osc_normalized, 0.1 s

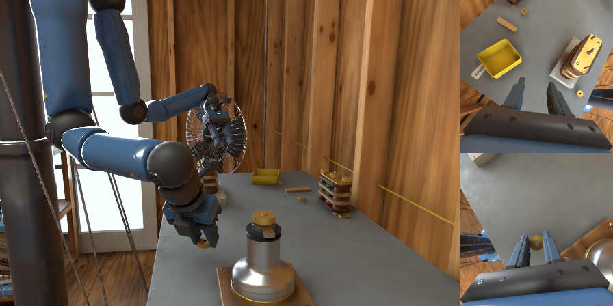R 349 -324 918, 27 50 -82, 88 -47 0, 29. L 461 290 1014, 23 -52 -82, -91 -41 0, 45. Base. Camera 312 -972 1227, 13 97 -20, 99 -14 0

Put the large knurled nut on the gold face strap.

[0.061, 0.134, 0.048, 0.001, -0.003, 0.056, 0.61, 0.000, 0.000, 0.000, 0.000, 0.000, 0.000, 0.05, 0.000, 0.000, 0.000]
